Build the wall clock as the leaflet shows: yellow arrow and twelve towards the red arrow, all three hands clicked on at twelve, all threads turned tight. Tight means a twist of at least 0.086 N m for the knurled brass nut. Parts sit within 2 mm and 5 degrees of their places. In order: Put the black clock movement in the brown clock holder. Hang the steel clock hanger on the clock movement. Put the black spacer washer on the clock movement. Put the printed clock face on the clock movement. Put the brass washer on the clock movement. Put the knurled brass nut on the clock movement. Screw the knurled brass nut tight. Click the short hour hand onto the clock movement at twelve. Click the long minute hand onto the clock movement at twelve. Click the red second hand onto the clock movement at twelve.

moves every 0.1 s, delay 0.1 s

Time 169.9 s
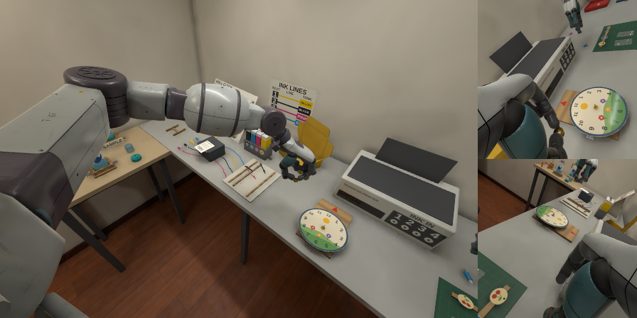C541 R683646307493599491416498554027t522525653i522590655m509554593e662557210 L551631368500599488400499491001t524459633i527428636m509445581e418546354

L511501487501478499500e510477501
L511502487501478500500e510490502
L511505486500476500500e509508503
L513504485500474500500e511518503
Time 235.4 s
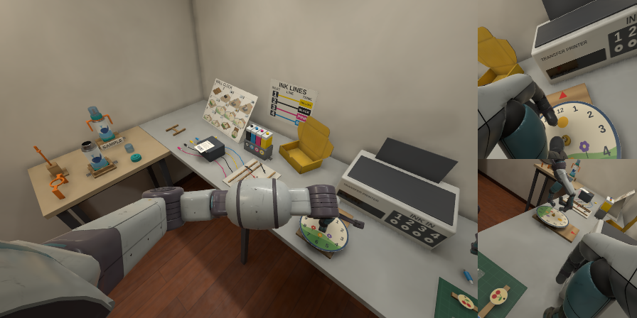C541 R683647307493599491416499554027t522525653i522590655m509554593e662557210 L578663344511599493454499411009t524464633i526423635m508446593e444623329

L499503500501484501500i500498500m500500501
L499501500501493501500t500499500
hold
hold
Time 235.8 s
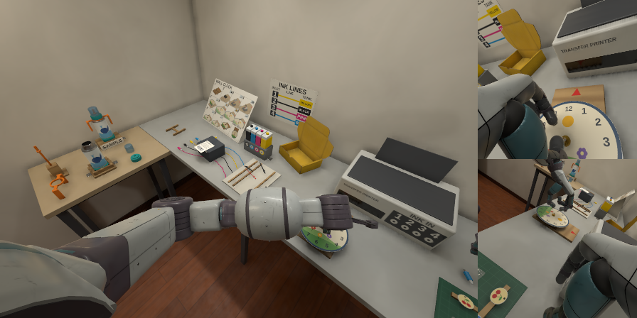C541 R683647307493599491416499554027t522525653i522590655m509554593e662557210 L577663344513599497478500402009t524463633i526421635m508446593e450627325

hold
hold
L500506500
L500512500
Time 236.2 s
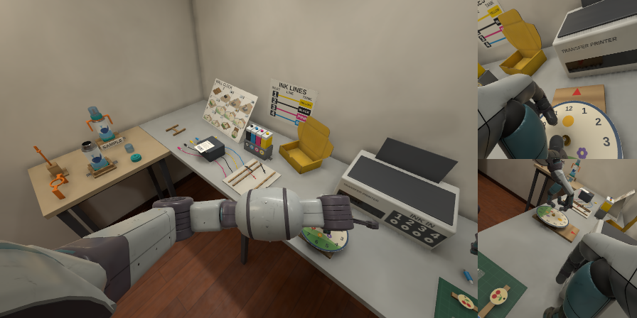C541 R683647307493599491416499554027t522525653i522590655m509554593e662557210 L577663344512599497478500402008t524462633i526421635m508446593e450627325

L500514500e499502499
L501511500
L500510500
L500512499
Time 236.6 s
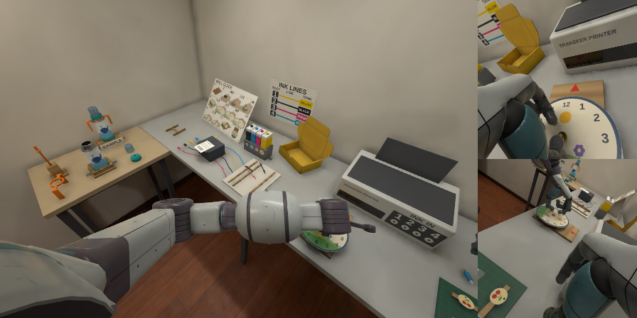C541 R683646307493599491416499554027t522525653i522590655m509554593e662557210 L578668344512599497478500402008t524462633i526421635m508446593e450628324

L500510500
L500506500
hold
hold
